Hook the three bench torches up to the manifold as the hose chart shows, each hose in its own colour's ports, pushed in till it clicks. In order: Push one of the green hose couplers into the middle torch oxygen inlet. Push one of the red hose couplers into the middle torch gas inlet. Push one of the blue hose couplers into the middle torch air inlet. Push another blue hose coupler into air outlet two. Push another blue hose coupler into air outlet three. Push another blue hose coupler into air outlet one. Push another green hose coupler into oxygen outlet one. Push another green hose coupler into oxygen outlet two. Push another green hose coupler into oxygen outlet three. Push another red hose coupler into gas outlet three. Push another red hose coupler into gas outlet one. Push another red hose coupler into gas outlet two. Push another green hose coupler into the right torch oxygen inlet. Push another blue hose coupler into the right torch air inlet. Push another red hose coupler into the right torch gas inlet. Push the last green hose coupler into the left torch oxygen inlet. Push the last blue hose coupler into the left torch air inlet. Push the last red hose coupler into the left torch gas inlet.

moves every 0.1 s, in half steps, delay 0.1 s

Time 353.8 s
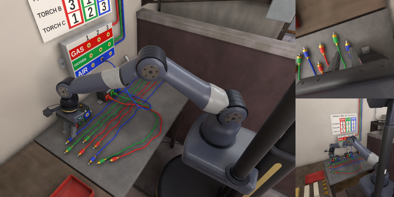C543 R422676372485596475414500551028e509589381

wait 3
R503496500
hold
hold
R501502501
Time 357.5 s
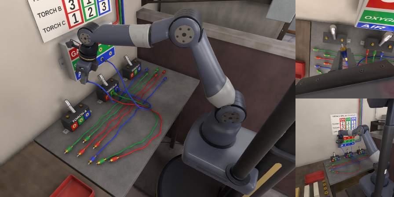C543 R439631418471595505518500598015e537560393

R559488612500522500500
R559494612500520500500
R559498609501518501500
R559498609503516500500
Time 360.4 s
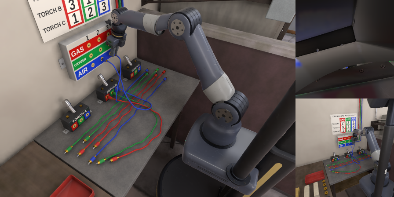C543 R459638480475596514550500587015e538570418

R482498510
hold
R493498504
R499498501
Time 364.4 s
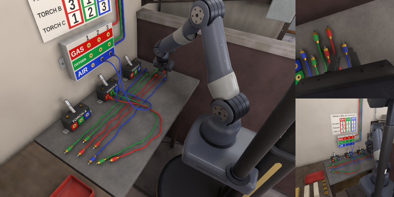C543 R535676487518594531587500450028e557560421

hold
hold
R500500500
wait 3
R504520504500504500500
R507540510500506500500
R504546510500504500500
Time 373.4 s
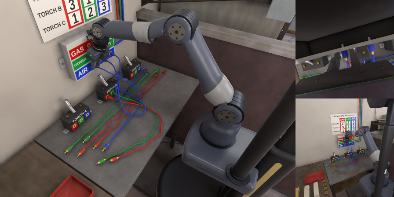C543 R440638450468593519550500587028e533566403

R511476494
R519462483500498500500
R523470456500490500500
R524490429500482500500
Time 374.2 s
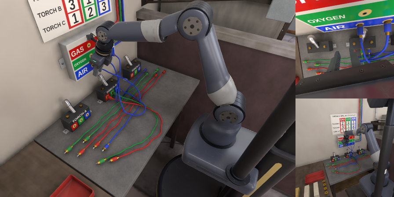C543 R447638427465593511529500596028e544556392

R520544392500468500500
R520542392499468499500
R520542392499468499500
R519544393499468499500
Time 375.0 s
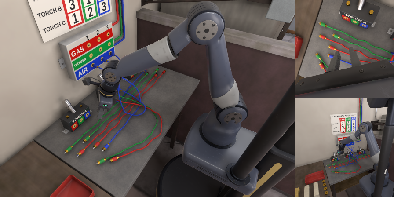C543 R455657381464593495484499599028e545554380

R520542395499468499500
R519544399500468500500
R516544413500472500500
R513542432499478499500
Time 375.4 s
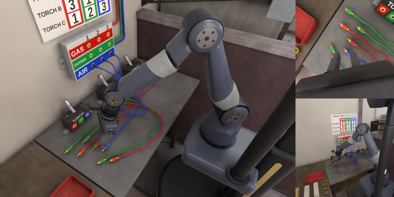C543 R459668356467593485458499591028e540557370

R510536454499484499500
R506526473499490501500
R504514487
hold
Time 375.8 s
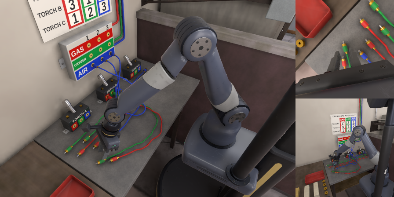C543 R461676346469593482448500586028e536560367

R501498501
hold
hold
R501498501500498500500
hold
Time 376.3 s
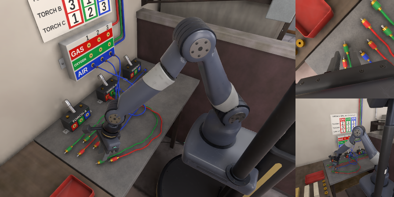C543 R461676346469593482448500586028e536560367

hold
R494522500
R489542497
R491546497
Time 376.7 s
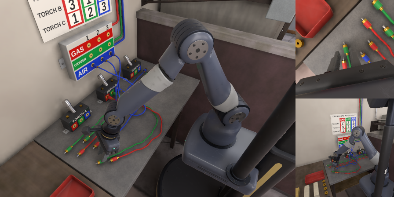C543 R459681346470593481448500585028e532563367

R497536500500500500494
R501524501
R500510500
R501502501
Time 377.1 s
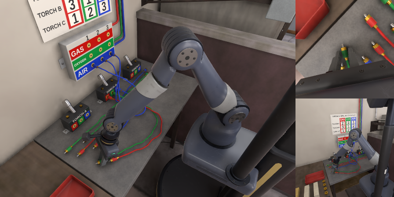C543 R459686346470593482448500585022e529566366

hold
hold
R503500500500500500478
hold
hold
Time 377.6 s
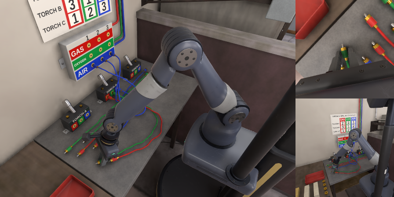C543 R459686346470593482448500585016e529566366

hold
hold
hold
R503476506500504500500
R505450513500508500500
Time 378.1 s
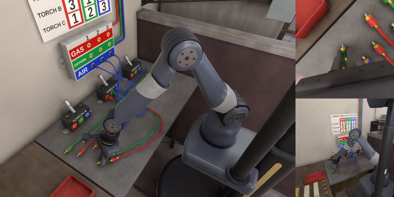C543 R459686346470594482448500585015e529566366

R504428531499516501500
R500422552499522501500
R496422579500526500500
R492428598500530500500
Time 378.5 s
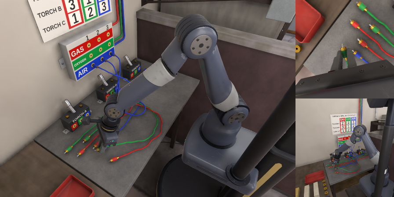C543 R459669357467593486462500593015e540557372

R488430608500532500500
R488434608501532501500
R488432608501532501500
R488432608501530501500
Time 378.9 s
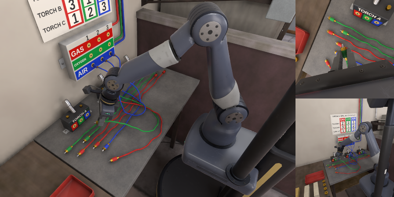C543 R456654380464593494486500599015e547553379

R488432608500532500500
R488432608500532500500
R488432608503532500500
R490434606503530500500
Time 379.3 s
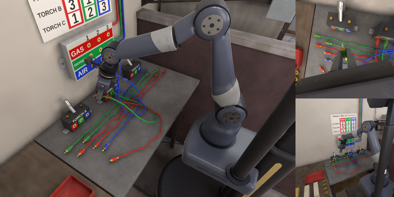C543 R453639404463593503510500600015e550552385

R490432609500532500500
R490432609501532501500
R488434605501530501500
R488438605501530501500
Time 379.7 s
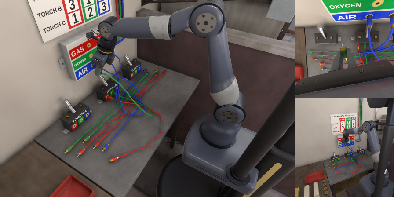C543 R450624428465593512533500594015e548553392

R487466595501528501500
R484496581501524501500
R484520557500516500500
R489528531500508500500
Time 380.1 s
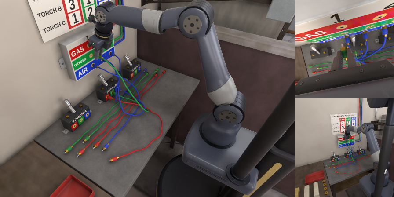C543 R446622445467593518549500587015e541559399

R496518513
hold
hold
hold
hold
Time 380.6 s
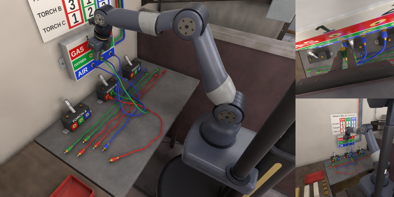C543 R446624447468593519550500587015e540560400

hold
hold
R503498497
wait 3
R496500507
R488500513
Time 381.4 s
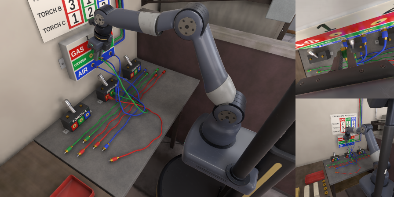C543 R446624447467593519550500587015e540560400

R486500512
R489498509
R489498509
R485498510
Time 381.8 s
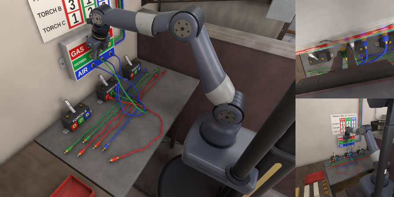C543 R443624449468593518550500587015e537562401

R483498512
R483498512501500501500
R483498512
hold
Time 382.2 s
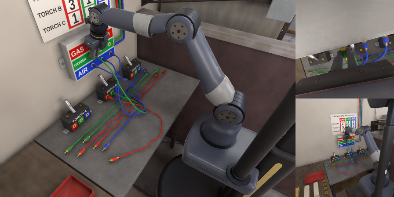C543 R441624450470594518550500587015e534566403

R494498506
R499500501
R503498500
R506498497
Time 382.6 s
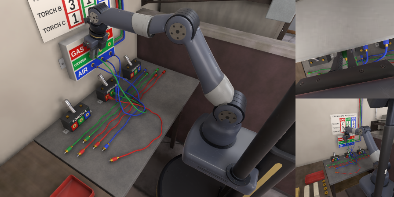C543 R441624450469593518550500586015e534565403

hold
hold
R507498498500500500513
hold
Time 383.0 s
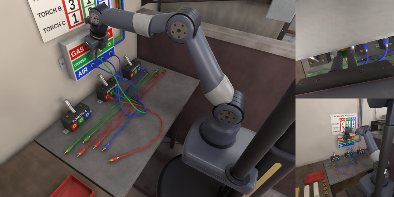C543 R441624450468593519550500586016e535564402

hold
hold
R501496499
R508476494
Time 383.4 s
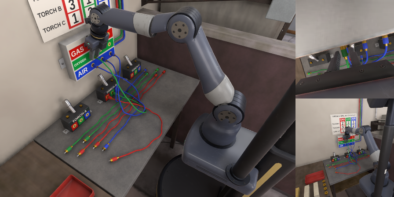C543 R441624450468593519550500586028e536564402

R514462486500496500500
R507478457500482500500
R495508427500466500500
R485538406500456500500
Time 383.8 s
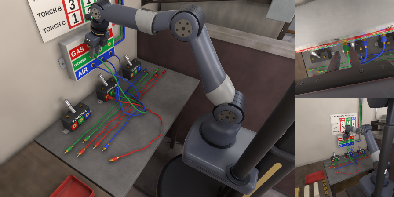C543 R443620445467593517545500589028e538561400

R481556396500450500500
R478566396499448499500
R478566396499446499500
R479566397499448501500
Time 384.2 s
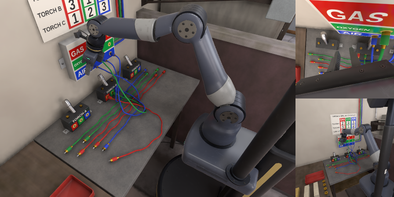C543 R438631423464593504510500600028e537560394

R479564397499448501500
R479564397499448499500
R479566397499448499500
R479564397500448500500
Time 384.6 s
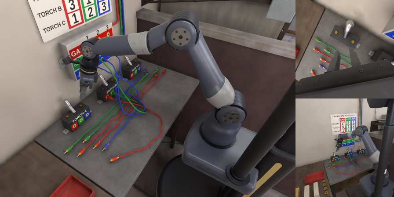C543 R432648397467593488465500594028e529566388

R479564397500448500500
R479564397499448501500
R481564401499450501500
R482560414500456500500
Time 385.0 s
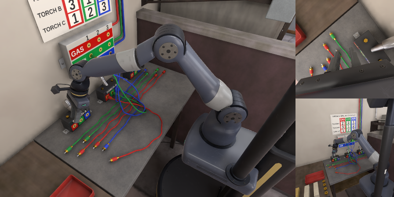C543 R427663374474593476431500573028e518576381

R486554431500464500500
R490544449499474501500
R495532468499482501500
R500514486
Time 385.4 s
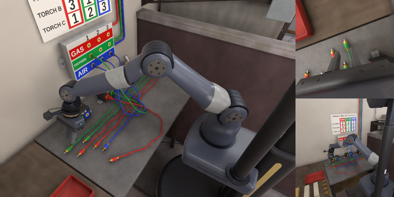C543 R424674360481593470415500553028e511584377

R501502496
hold
hold
hold
hold
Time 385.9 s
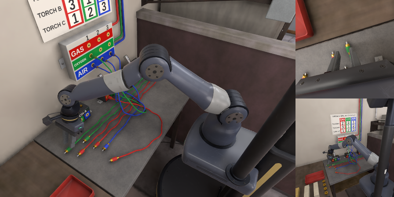C543 R424676359481593470414500552028e511585377

R503498503
R502498504
hold
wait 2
R494518497
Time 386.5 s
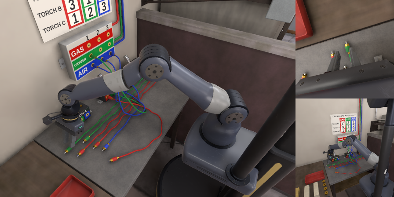C543 R424676360481593470414500552028e511585377

R487538496
R489544497
R496536499500500500494
R500522500
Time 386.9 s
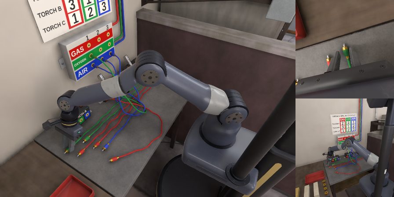C543 R421684359482593470414500552028e508590377

R501508501
hold
R503500500
R503500500500500500478
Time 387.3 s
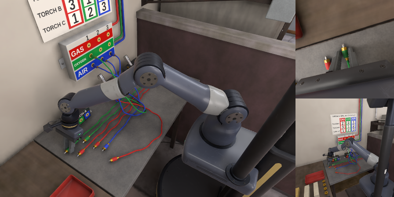C543 R421686359482593470414500552022e507592377

R503498500
hold
hold
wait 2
R507476501499506501500
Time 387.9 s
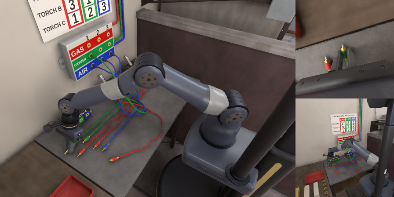C543 R421686359482594470414500552015e507592376

R514452502499512501500
R517426508500524500500
R515414517501534499500
R508410527500546500500
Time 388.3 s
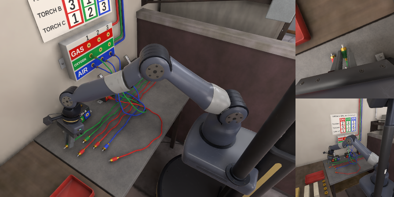C543 R424672361476593473425500566015e514581376

R499418535500554500500
R497420538500556500500
R497420538501556499500
R497420538501558499500
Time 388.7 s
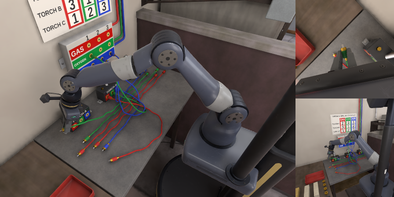C543 R423654369468593485458500591015e522571377

R495420540501558501500
R501418548501558501500
R510420562500558500500
R520426580500552500500
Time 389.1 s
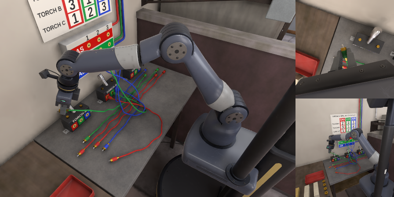C543 R423637380464593500501500600015e527566378

R532434594500546500500
R541444602501538501500
R546454608501530501500
R551464609500522500500
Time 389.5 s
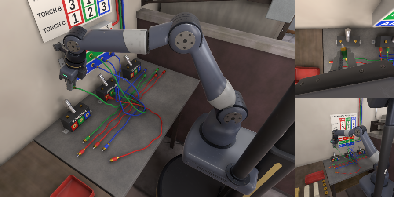C543 R431625402465593511531500595015e534561384

R554474609500516500500
R555478608500512500500
R556480606500510500500
R556482609501510501500
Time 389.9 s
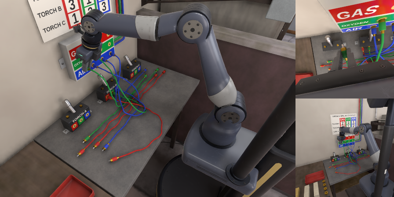C543 R442620426466593514540501592015e542557392

R556484609501510501500
R555482608500510500500
R553486606501510499500
R539506592503508500500
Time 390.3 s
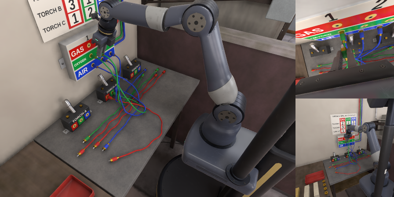C543 R452617447467593517546501589015e546556397

R519526576501506501500
R503534552500504500500
R496532530
R497518511
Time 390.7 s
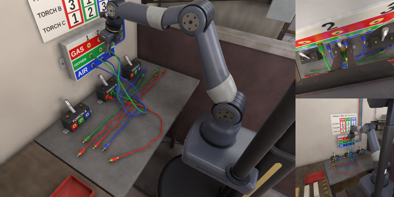C543 R455623462468593518550500587015e544559405

R501504501500502500500
R501498499
R501498499
hold
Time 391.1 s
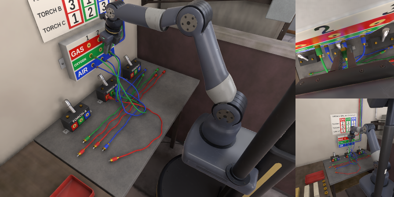C543 R455624462468593519550500586015e544560406

hold
R503498497
hold
hold
